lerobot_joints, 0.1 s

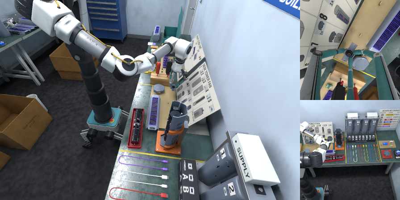R joints 53 10 -66 75 52 -95 -124, 604 10 115, -3 1 -100, -100 0 3, 26, tips 0 -25 199, 13 10 198, -14 10 199. Torso joints 480. Base. Camera 500 -735 754, -5 67 -74, 99 12 4
{"j1.pos": 53.3, "j2.pos": 9.5, "j3.pos": -65.5, "j4.pos": 75.4, "j5.pos": 52.3, "j6.pos": -95.4, "j7.pos": -123.8, "grip.pos": 15, "thumb_x.pos": 0.0, "thumb_y.pos": -24.8, "thumb_z.pos": 199.3, "index_x.pos": 12.9, "index_y.pos": 10.5, "index_z.pos": 198.4, "middle_x.pos": -13.9, "middle_y.pos": 9.9, "middle_z.pos": 198.7, "t1.pos": 480.2, "forward.pos": 0.0, "left.pos": 0.0, "turn_left.pos": 0.0}

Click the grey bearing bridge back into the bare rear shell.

{"j1.pos": 53.5, "j2.pos": 17.1, "j3.pos": -62.2, "j4.pos": 86.1, "j5.pos": 54.7, "j6.pos": -100.7, "j7.pos": -123.5, "grip.pos": 7, "thumb_x.pos": 0.0, "thumb_y.pos": -11.1, "thumb_z.pos": 196.4, "index_x.pos": 9.9, "index_y.pos": -0.5, "index_z.pos": 195.4, "middle_x.pos": -10.9, "middle_y.pos": -2.0, "middle_z.pos": 195.7, "t1.pos": 480.2, "forward.pos": -0.1, "left.pos": 0.1, "turn_left.pos": 0.0}
